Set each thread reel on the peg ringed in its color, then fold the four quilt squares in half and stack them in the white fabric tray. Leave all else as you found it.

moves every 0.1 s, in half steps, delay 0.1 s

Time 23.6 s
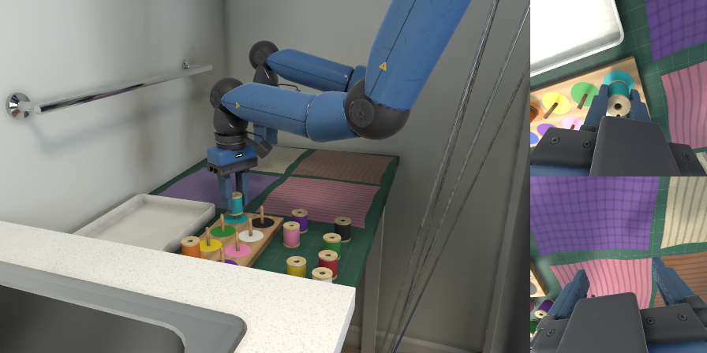C520 R500582526500600500527500596094e575537503 L482596467500600500578500563030e542533415

L500510500
L501510499
L500508500
L500506500
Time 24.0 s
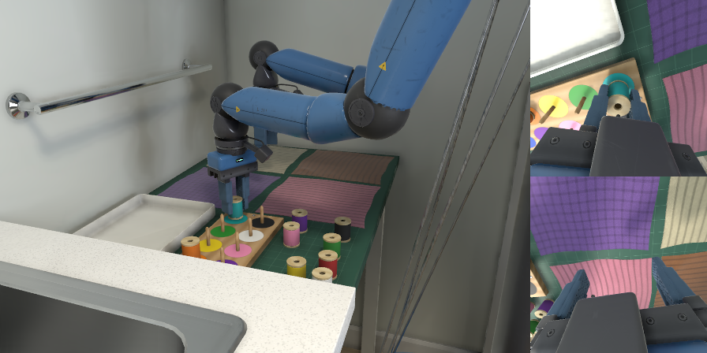C520 R500582526500600500527500596094e575537503 L482598467500600500578500563030e542533415

L500504500
L500504500
hold
hold
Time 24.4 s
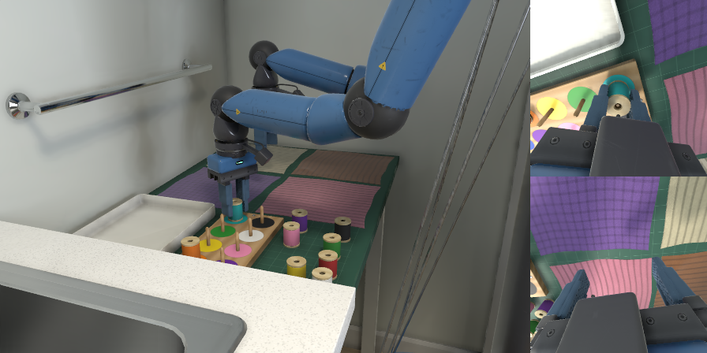C520 R500582526500600500527500596094e575537503 L482599467500600500578500563030e542533415

L501502499500498500515
hold
hold
hold
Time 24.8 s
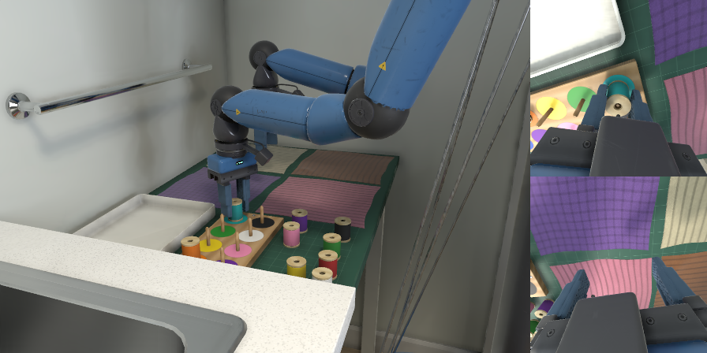C520 R500582526500600500527500596094e575537503 L482600467500600500577500564046e542533415

hold
hold
L500488500
L500476500500502500500
L500464500
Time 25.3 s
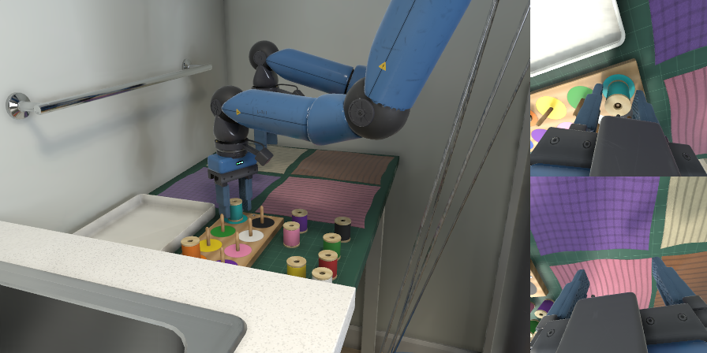C520 R500582526500600500527500596094e575537503 L482598467500600500577500564045e542533415

L500454497
L506452486500496500500
L514458471499492499500
L524476454499488499500
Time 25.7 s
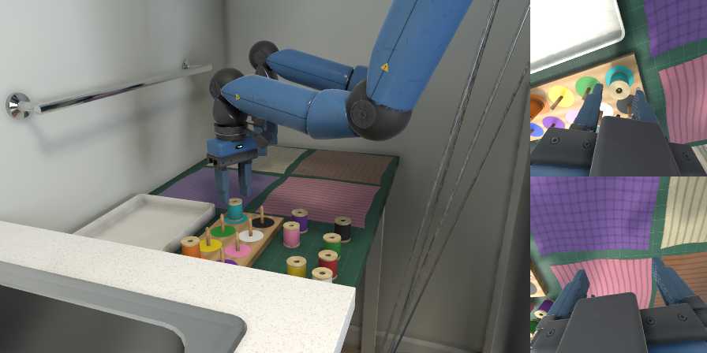C520 R500582526500600500527500596094e575537503 L483588465500600500576500565045e544534412

L531494442500486500500
L534502437500484500500
L533502435500482500500
L531502436500482500500
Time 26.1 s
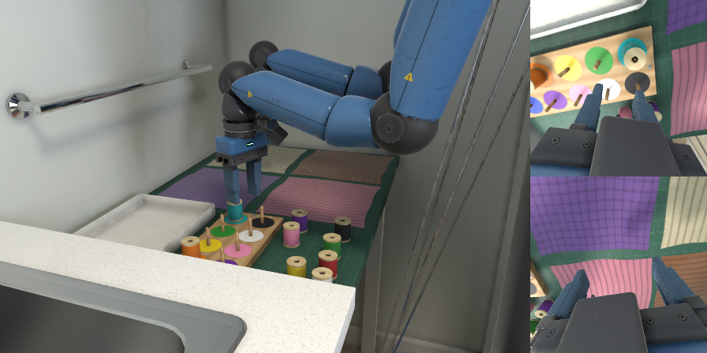C520 R500582526500600500527500596094e575537503 L490587452500600500568500573045e554538403

L533502438499484499500
L533502438499484499500
L533502438500482500500
L533502435500482500500
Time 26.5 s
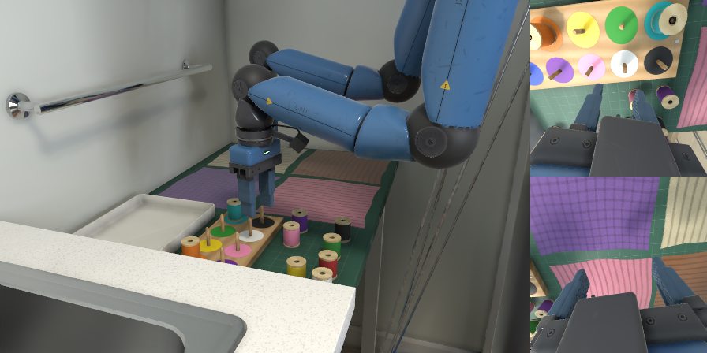C520 R500582526500600500527500596094e575537503 L497587438500600500558500581045e565540394

L533502435499484499500
L533502438497484500500
L533504438499484501500
L533504438500482500500
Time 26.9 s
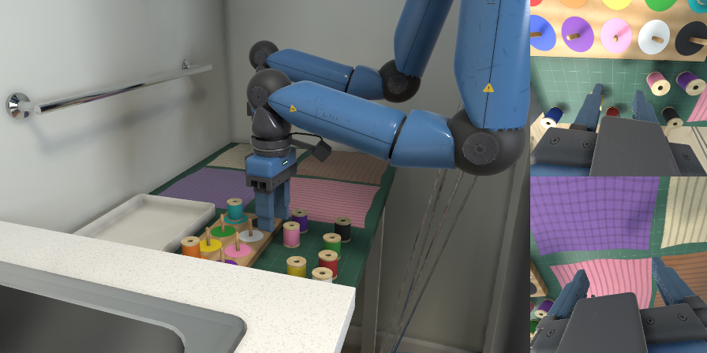C520 R500582526500600500527500596094e575537503 L504587424500600500547500588045e577539388

L531504439500482500500
L525512450499488499500
L519520467499492499500
L509524483
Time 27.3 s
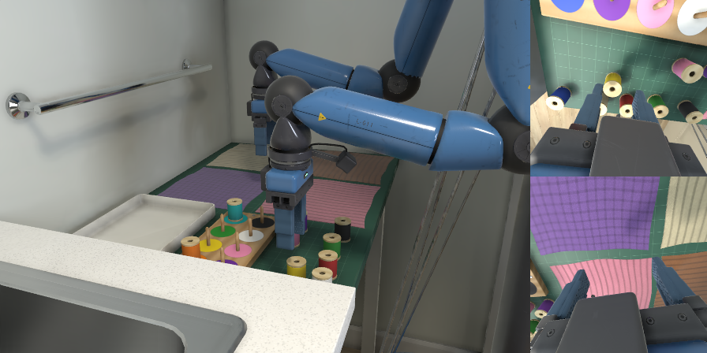C520 R500582526500600500527500596094e575537503 L511590412501600500537499593045e586538386

L503522494
L499512499499500501500
hold
L500500500
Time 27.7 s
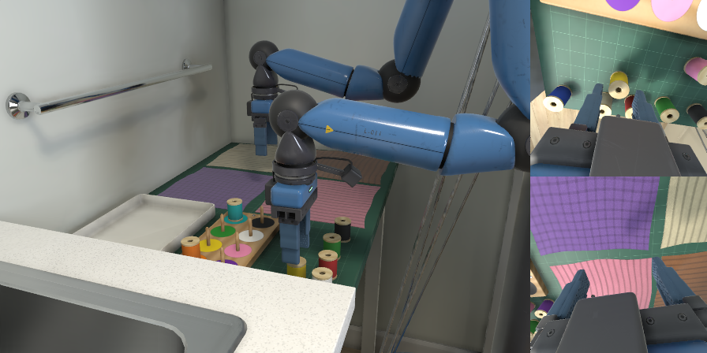C520 R500582526500600500527500596094e575537503 L511593411500600500536500593045e587537386

hold
hold
L500506500
L501512501
L501520501
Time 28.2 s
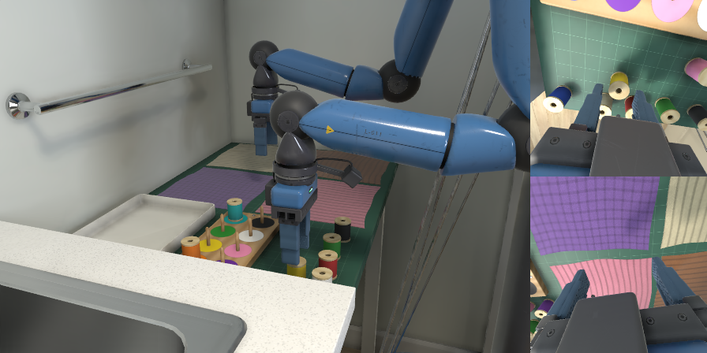C520 R500582526500600500527500596094e575537503 L511594411500600500536500593045e587537386

L501528499
L500530500
L501528501
L501522501
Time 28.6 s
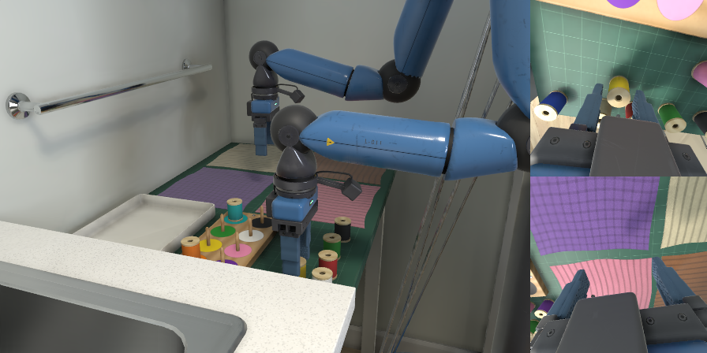C520 R500582526500600500527500596094e575537503 L511600411500600500536500593045e587537386

L500516500501498501500
hold
L501502499500500500500
hold
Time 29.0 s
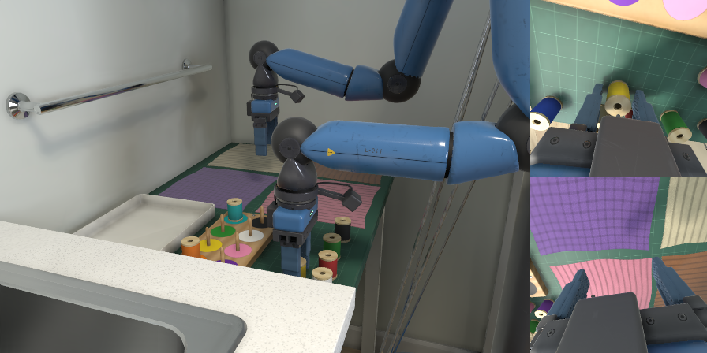C520 R500582526500600500527500596094e575537503 L512603411500600500535500594045e587537386

hold
L500498500500500500482
hold
hold
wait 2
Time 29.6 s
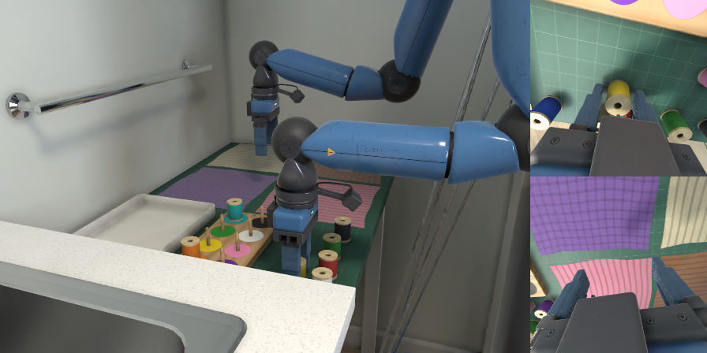C520 R500582526500600500527500596094e575537503 L512603411500600500535500594033e587537386

hold
hold
hold
L500490500
L500480500
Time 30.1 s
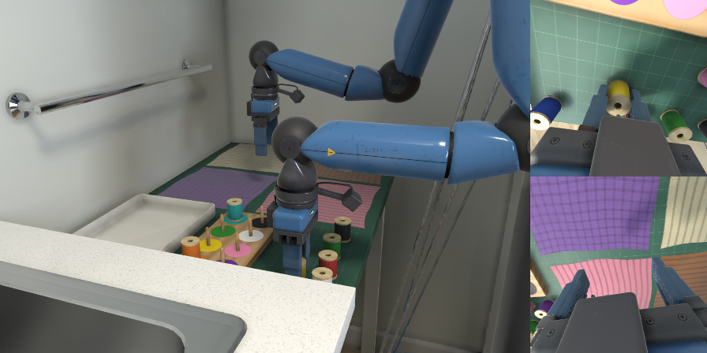C520 R500582526500600500527500596094e575537503 L512603411500600500535500594032e587537386

L501466501
L501456501
L500444500
L496440501
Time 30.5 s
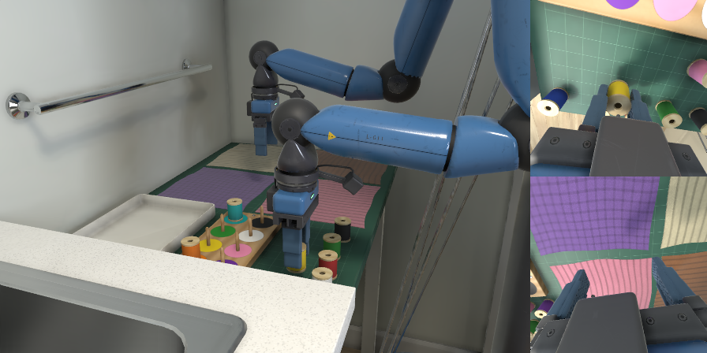C520 R500582526500600500527500596094e575537503 L512593411500600500535500594032e588537386

L480448513
L463464525
L452482533
L446494536
